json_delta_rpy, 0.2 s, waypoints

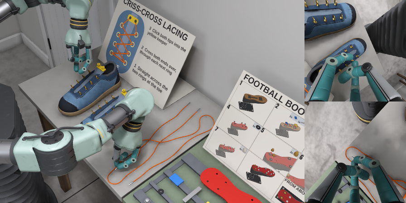R 539 -250 43, -33 -16 -93, 72 60 -36, 7, tips 0 24 111, 5 1 145, -5 1 145. L 465 109 161, -21 -32 -92, -83 -45 34, 22, tips 0 -29 103, 12 -7 147, -12 -7 147. Base. Camera 461 -954 1000, 18 69 -70, 97 -26 0

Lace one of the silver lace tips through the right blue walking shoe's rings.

{"right": {"position": {"x": -20.1, "y": 4.9, "z": 22.6}, "rotation": {"roll": 13.7, "pitch": -5.7, "yaw": 27.8}, "grip": 0.00, "thumb": {"thumb_x": 0.0, "thumb_y": -0.1, "thumb_z": 0.1}, "index": {"index_x": -6.8, "index_y": -1.3, "index_z": -3.4}, "middle": {"middle_x": 6.4, "middle_y": -1.2, "middle_z": -3.2}}, "left": {"position": {"x": 2.1, "y": -3.8, "z": -0.2}, "rotation": {"roll": 0.1, "pitch": 0.3, "yaw": 0.3}, "thumb": {"thumb_x": 0.0, "thumb_y": 1.0, "thumb_z": -2.0}, "index": {"index_x": 0.3, "index_y": -0.3, "index_z": 0.3}, "middle": {"middle_x": 0.1, "middle_y": 0.0, "middle_z": 0.0}}, "base": {"forward": 0.1, "left": 0.8, "turn_left": 0.0}}
